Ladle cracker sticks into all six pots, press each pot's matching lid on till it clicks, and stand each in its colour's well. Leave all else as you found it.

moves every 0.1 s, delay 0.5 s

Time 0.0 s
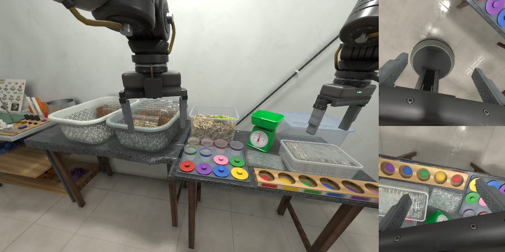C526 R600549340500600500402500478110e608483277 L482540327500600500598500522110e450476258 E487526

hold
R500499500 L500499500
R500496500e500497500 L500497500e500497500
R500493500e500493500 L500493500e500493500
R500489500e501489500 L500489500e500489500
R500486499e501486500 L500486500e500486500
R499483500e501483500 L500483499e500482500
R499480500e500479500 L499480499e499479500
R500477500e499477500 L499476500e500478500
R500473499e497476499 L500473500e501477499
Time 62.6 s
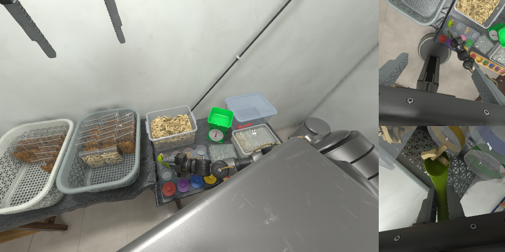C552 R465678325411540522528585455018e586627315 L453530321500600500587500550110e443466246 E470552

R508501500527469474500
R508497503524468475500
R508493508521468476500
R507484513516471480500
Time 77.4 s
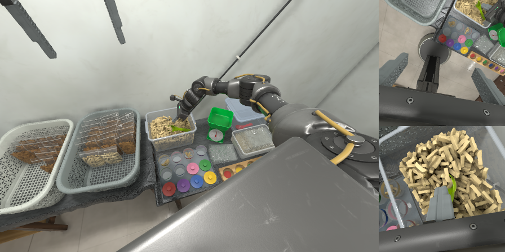C552 R477665389445583495497503600000e561583357 L453531321500600500587500550110e443466246 E470552

R526509498500519490540
R525506498500519490526
R519503498500514492500
R512501499500509494500
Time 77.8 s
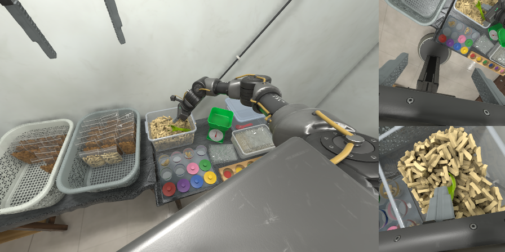C552 R479666388447585498503503600012e564584356 L453531321500600500587500550110e443466246 E470552

R506500499500505497500
hold
hold
R500500500
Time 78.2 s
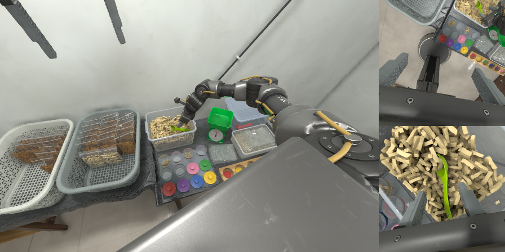C552 R488669388460591511528501596060e568584356 L453531321500600500587500550110e443466246 E470552

hold
hold
hold
hold
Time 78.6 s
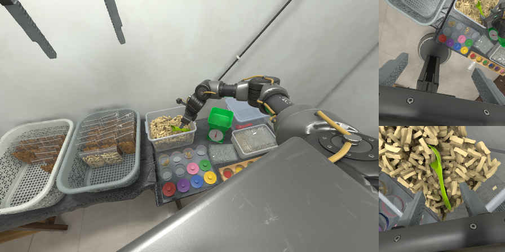C552 R491669387464593513534500594060e569584356 L453531321500600500587500550110e443466246 E470552

hold
hold
hold
R500500500
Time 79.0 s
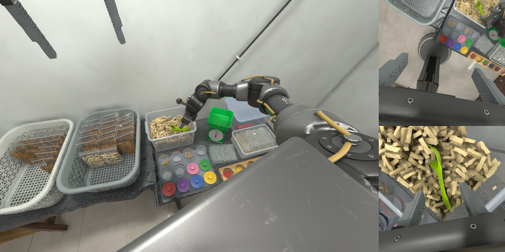C552 R491669387464593513534500594060e569584356 L453531321500600500587500550110e443466246 E470552

R500500500500500500471
R501500500497500497500
R502499499494500492500
R502498500489500486500
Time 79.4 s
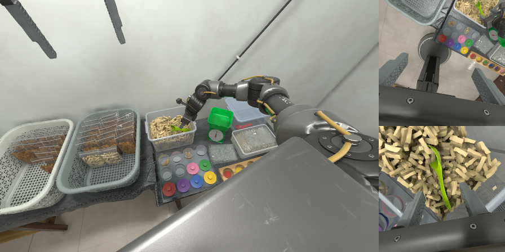C552 R491669387464593513534500594060e569584356 L453531321500600500587500550110e443466246 E470552

R504498499484499479500
R503499499484500479500
R502503498488500484500
R502509498494500491500e458496495
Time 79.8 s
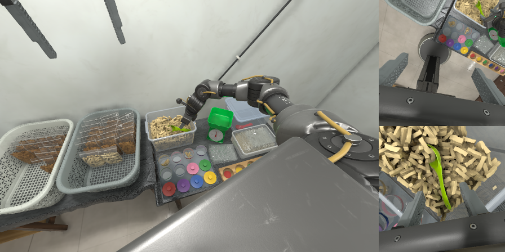C552 R491669387469594509534502594043e565583357 L453531321500600500587500550110e443466246 E470552

R502513498
R502515499
R501517499
R500517499
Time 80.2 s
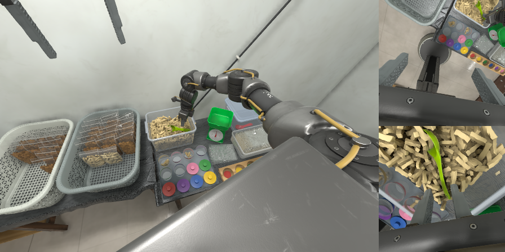C552 R493670387493599490535512593031e541578358 L453531321500600500587500550110e444466246 E470552

R499518499
R498516499
R499515499
R500513499
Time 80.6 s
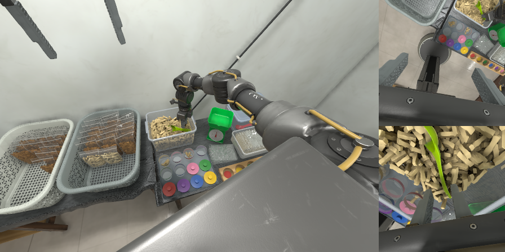C552 R493676387496599488535513593031e533580356 L453531321500600500587500550110e443466247 E470552

R501509499
R500504500
hold
R499501500
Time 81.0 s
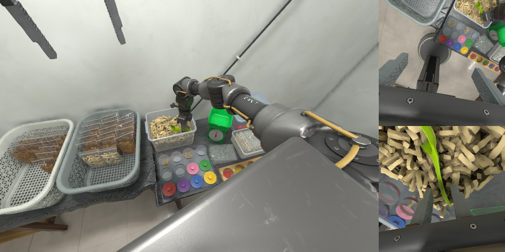C552 R493682386496599488535513593031e530584353 L453531321500600500587500550110e443466246 E470552

hold
hold
hold
hold
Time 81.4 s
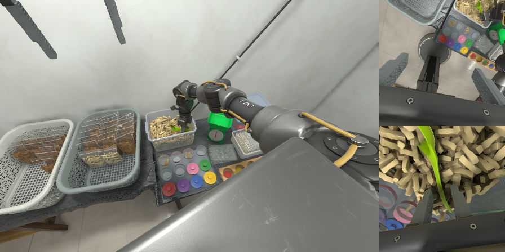C552 R493685386496599488535513593030e528586352 L453531321500600500587500550110e443466246 E470552

hold
hold
hold
hold
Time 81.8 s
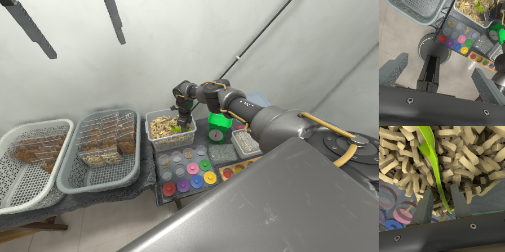C552 R493685386496599488535512593030e528586352 L453531321500600500587500550110e443466246 E470552

hold
hold
hold
hold
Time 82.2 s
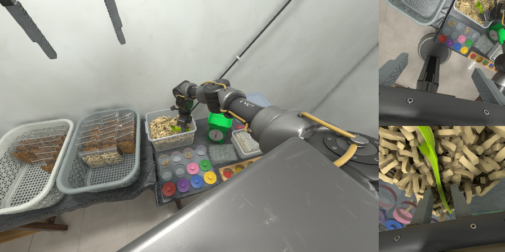C552 R493685386496599488535512593030e528586352 L453531321500600500587500550110e443466246 E470552

hold
hold
R500501500500500499500
R501502499502500498500
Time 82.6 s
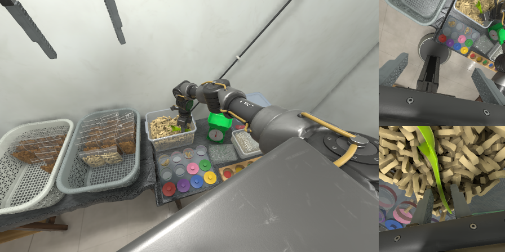C552 R493685386496599488535512593030e528586352 L453531321500600500587500550110e443466246 E470552

R501503499505500498500
R502504500507500498500
R501504500507500498500
hold
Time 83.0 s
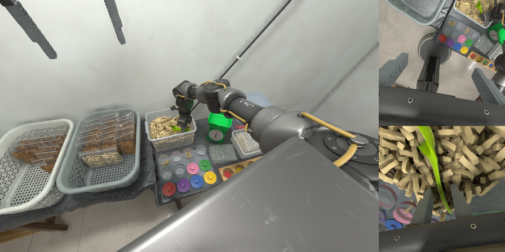C552 R493685386496599488535512593030e527586352 L453531321500600500587500550110e443466246 E470552

hold
R500500500
hold
hold
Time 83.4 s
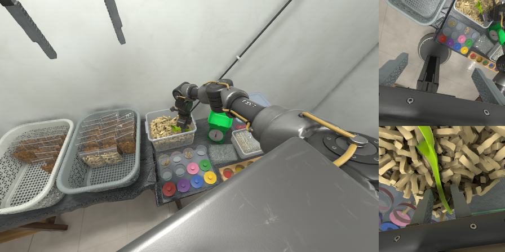C552 R493686386499600495536505593030e532586353 L453531321500600500587500550110e443466246 E470552

hold
hold
hold
hold
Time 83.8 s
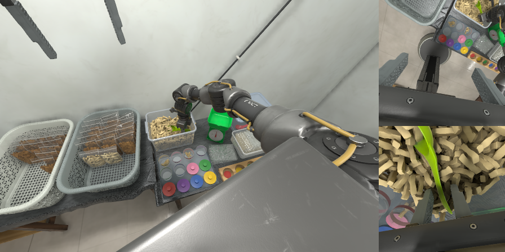C552 R493687386500600497536502593030e533586353 L453531321500600500587500550110e443466246 E470552

R500501500500500500470
hold
hold
hold
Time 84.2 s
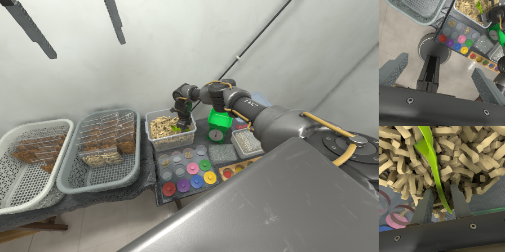C552 R493687386500600497536503593030e533586353 L453531321500600500587500550110e443466246 E470552

hold
hold
hold
R500498500
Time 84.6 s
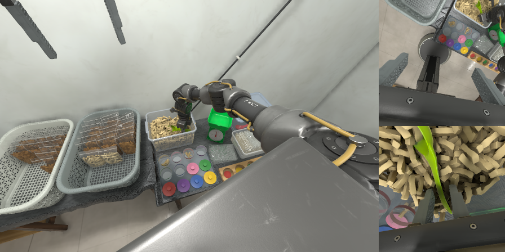C552 R493687386500600497536503593012e533586353 L453531321500600500587500550110e443466246 E470552

R500495500
R500491500
R500487500
R498481500
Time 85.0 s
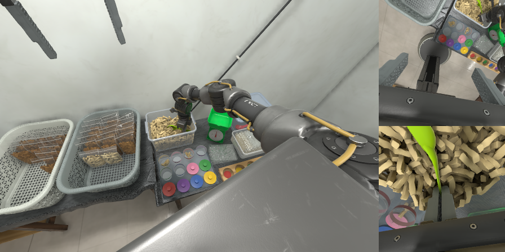C552 R493687386500600497536503593002e533586353 L453531321500600500587500550110e443466246 E470552

R497474500
R494465502
R492457503
R490451504
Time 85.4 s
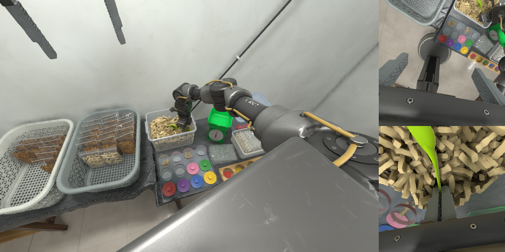C552 R493684386500600497536502593002e535585354 L453531321500600500587500550110e443466246 E470552

R490451503e497465508
R491459503e495464506
R494471502e495471504
R497485501e495483502
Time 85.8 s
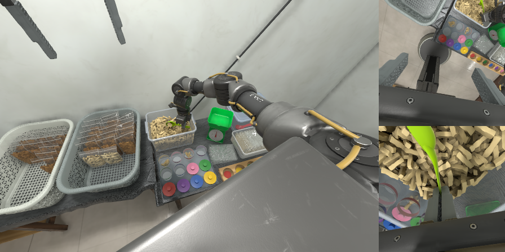C552 R492673386500600498536502593002e537577358 L453531321500600500587500550110e443466246 E470552

hold
R499498501
R500500500
hold
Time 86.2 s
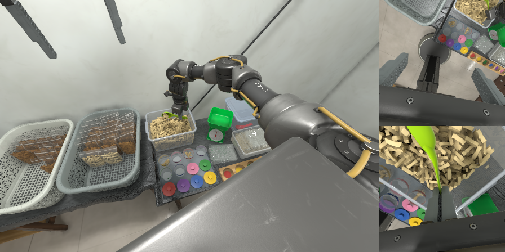C552 R488655388500600498536502593002e536563360 L453531321500600500587500550110e443467246 E470552

hold
hold
hold
hold
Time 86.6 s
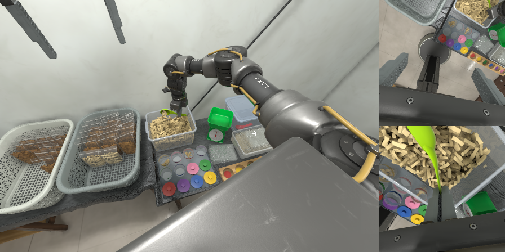C552 R487652388500600497536503593002e535561360 L453531321500600500587500550110e443466246 E470552

L501501500500499499500
L502504501500498499500
L502507501499496498500
L503509502498494497500
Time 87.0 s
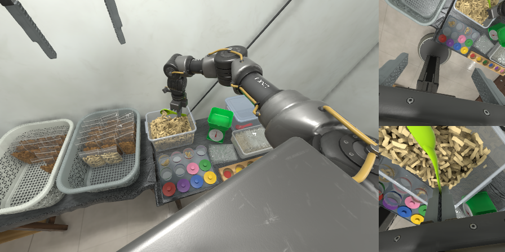C552 R487652388500600497536503593002e536562360 L453531321500600500587500550110e443466246 E470552

L505511503498492495500
L507513503498491495500
L508516503497490494500
L509517503496488493500e483508512
L511519503495486492500e480510513
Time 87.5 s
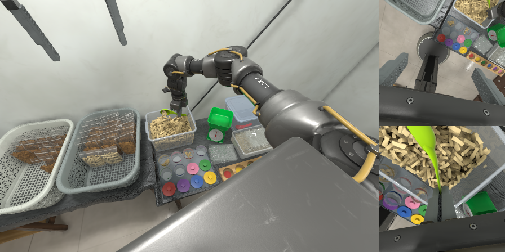C552 R487652388500600497536503593002e535562360 L454533322502600499585499553110e441467248 E470552

L512520503495484491500e478512514
L513522503494482490500e475516516
L514521503492481490500e473518517
L516521502491479489500e472520518
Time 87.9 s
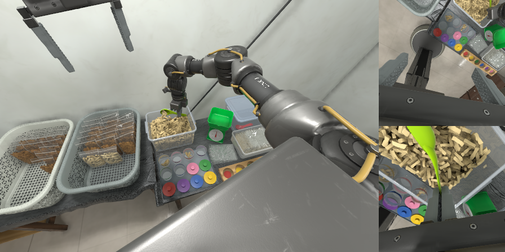C552 R487652388500600497536503593002e536562360 L457539323510599496576495564110e435470253 E470552

L517520502489478489500
L518520501487476489500
L518519501486475488500
L518517500484473488500e467531516
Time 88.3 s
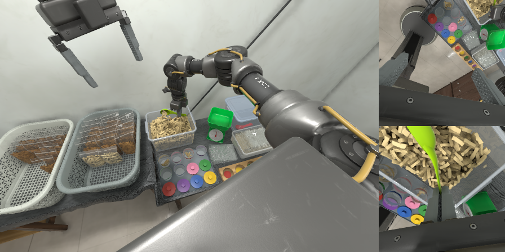C552 R487652388500600497536502593002e536561360 L462547325524597492558493581110e425476259 E470552

L517515500481472487500e467533514
L517513500479472487500e467537514
L516511501477471487500e467542513
L514509502474470486500e467545511
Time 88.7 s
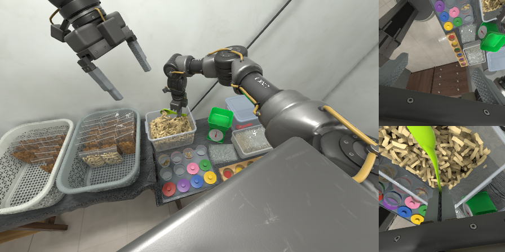C552 R487652388500600497536503593002e535561360 L470556325544589486524503597110e413487267 E470552

L511507503471471486500
L508505504469471486500
L505504504467471486500e470552502
L502503505464471485500e471553498
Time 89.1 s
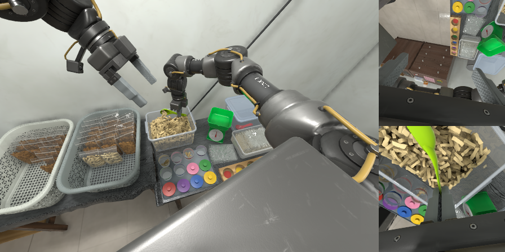C552 R487652388500600497536503593002e536562360 L477562326564575484488530594110e400502273 E470552

L498502507462473485500
L493502508461474485500
L489503510459475484500
L485504510458477483500e479554486
